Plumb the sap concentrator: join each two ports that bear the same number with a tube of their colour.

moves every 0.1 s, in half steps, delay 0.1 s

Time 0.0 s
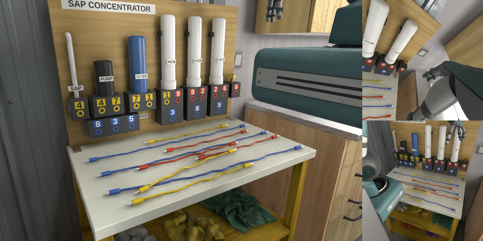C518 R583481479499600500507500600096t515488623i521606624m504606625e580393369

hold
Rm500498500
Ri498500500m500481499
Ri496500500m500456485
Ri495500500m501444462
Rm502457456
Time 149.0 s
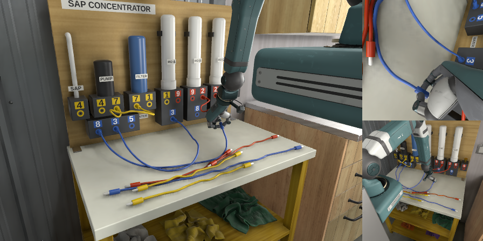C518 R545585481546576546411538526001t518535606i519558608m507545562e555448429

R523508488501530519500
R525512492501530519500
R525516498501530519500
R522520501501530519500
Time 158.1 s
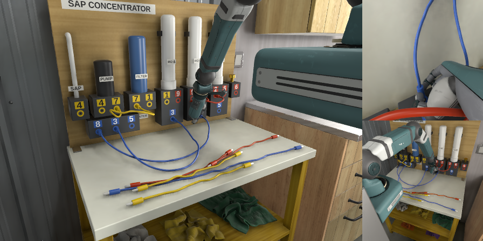C518 R523584515520555581444575464002t520534607i519558609m507545563e547466431

R491498510
hold
R496496506
hold
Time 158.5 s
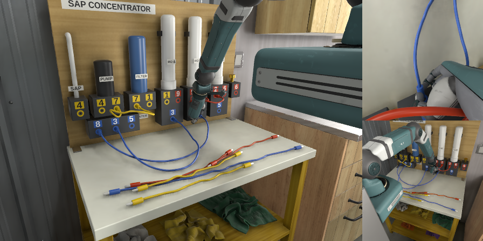C518 R522584516520555581444574464002t520534607i519558609m507545563e547466431

hold
R499500503t500516491i503484490
R502504499t498509495i501492495m500499505
R507504491t498500499i500501498m500498508
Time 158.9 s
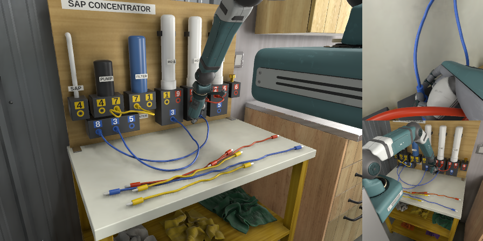C518 R522584515520554582444575464002t519534607i518558609m507544565e547466431

R513502479t498497499i500505499m499499507
R515502470t499496500i500505499
R515500470i499505500m500500502
R509500481t499498500i499502500m500500502
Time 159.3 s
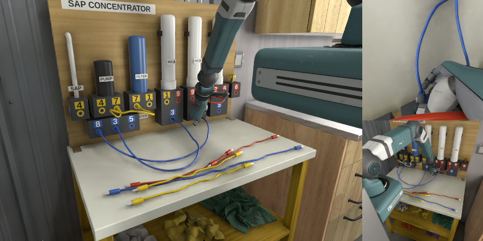C518 R526584510520554581444575464008t518531607i518564608m506543571e548462431

Ri499500500m500500502
Rt500501500i500499500m500500502
Rm500500502
Rt501505500i501495500
R498500501
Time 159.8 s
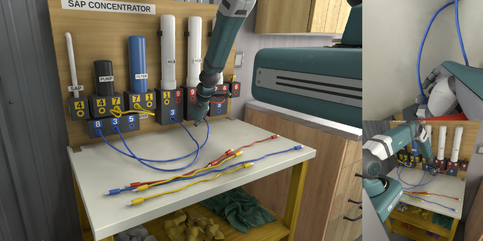C518 R526584510520554581444575464006t517532606i518563608m506543574e548462430

R496500502i500495500
R497500503t500502500i500495500
R497500503i501495500
R497500503t500501500i501495500
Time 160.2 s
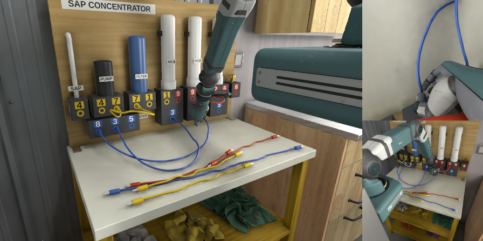C518 R526584510520554581444575464000t518535606i518557608m506543574e548462431

R495500504t500502500i501495500
R494500507t500503500i500495500
R491498510i500495499
R489498515t500500499i500499499
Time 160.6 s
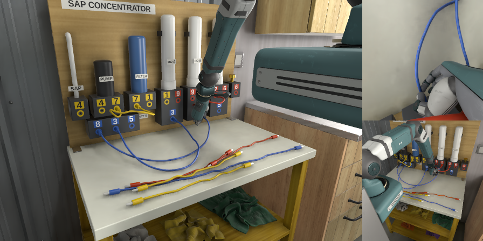C518 R525585511520555581444575464000t518536607i519553608m506543574e548463431

R487498521t500504497i501495497m500500499
R484496524t500508496i502492496m500500497
R483494527t500510495i502490495
R481494532m500500497
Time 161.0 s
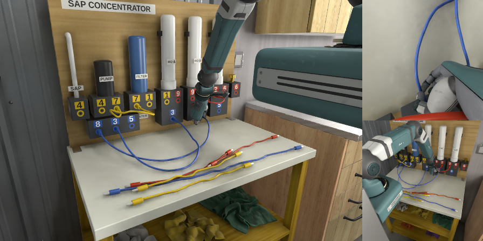C518 R524584513520555581444575464000t520536605i521553607m506543572e547465431

R482496529m500500497
R483494531m500500497
R484492529m500500497
R491494519m500500497
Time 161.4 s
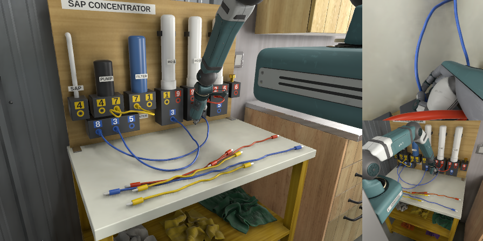C518 R524585513520555581444574463000t519536604i519552606m506543569e547466431

R497498508m500500497
R501498502m500500497
R503498497m500500497
Rm500501498
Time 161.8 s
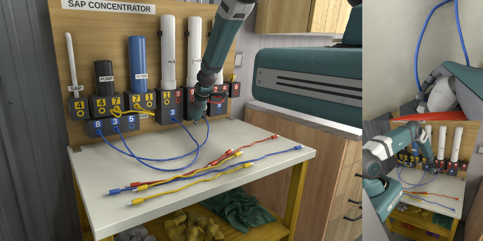C518 R524584512520554582444575464000t519536606i519552607m506543564e547464431

R500500500
Rm500501499
Rm500501499
Rt500510495
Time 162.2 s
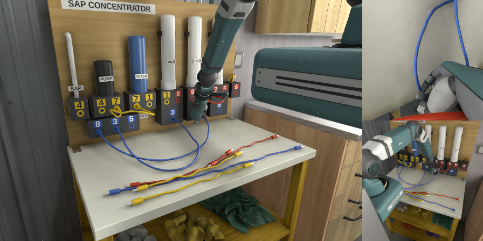C518 R524584512520554581444575464000t519536606i519552608m506545563e547464431

Rt499507497i501495497m500500502
R497498499t499500499i500504499m500500505
R495494493t499495501i499510500m500499510
R494490485500498500500t499493501i499510500m500499505
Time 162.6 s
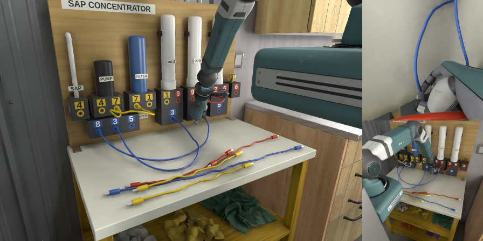C518 R524584512520555581444575464000t518536606i519556607m506544568e547463430

R497486467t499493501i499508501m500500503
R504482448500498500500i499503500m500500502
R522484428t500499500m500500504
R538490415498502501500t500501500
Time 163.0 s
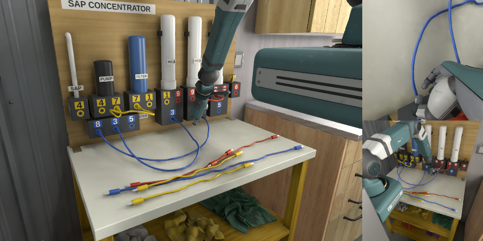C518 R526581501519554582444575463009t518529607i518564608m507544572e547454428

R541494417499514507500
R541496428502526514500
R544496440501532519500
R546498450501534517500
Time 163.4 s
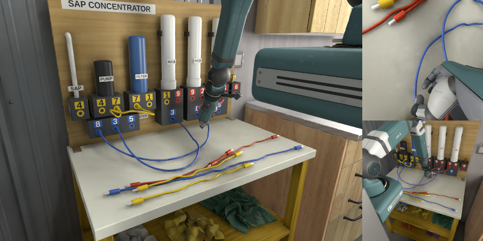C518 R534580486525555579435570471008t518530607i518564608m507544574e549445426

R552498465501534517500
R556500478503534516500
R558500488503534516500
R559502497503534516500
